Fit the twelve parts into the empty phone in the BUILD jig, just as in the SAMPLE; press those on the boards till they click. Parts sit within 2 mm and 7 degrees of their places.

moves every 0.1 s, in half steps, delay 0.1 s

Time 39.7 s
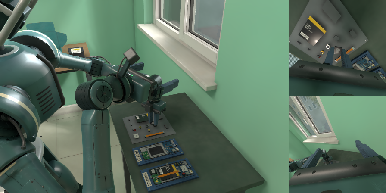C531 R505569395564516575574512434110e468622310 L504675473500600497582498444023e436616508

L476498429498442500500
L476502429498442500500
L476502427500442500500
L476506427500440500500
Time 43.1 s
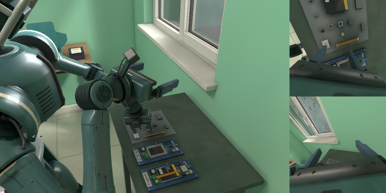C531 R505569395564516575574512434110e468622310 L493674463529592524593478471067e430619510

L502496569533550483500
L500498569534548482500
L500498569534550482500
L500498569533550483500
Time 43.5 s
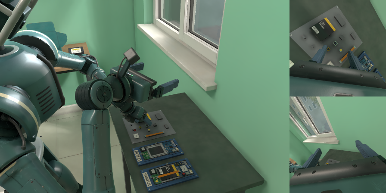C531 R505569395564516575574512434110e468622310 L494674478552580532572479434067e420612521

L500498567533548483500
L501506563531544483500
L500514557527540484500
L498518544522532488500
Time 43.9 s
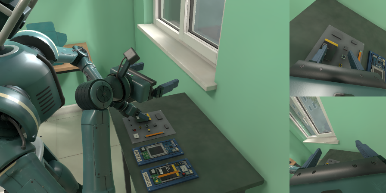C531 R505569395564516575574512434110e468622310 L494674492571564528543491410067e408605527

L497520530516522493500
L500512514507512495500
L499504506502504498500
hold
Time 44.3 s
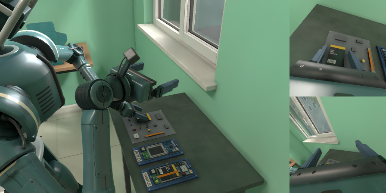C531 R505569395564516575574512434110e468622310 L493678497578558523529498404067e405604528

L500500500
hold
L500510498500500502500
L501520496
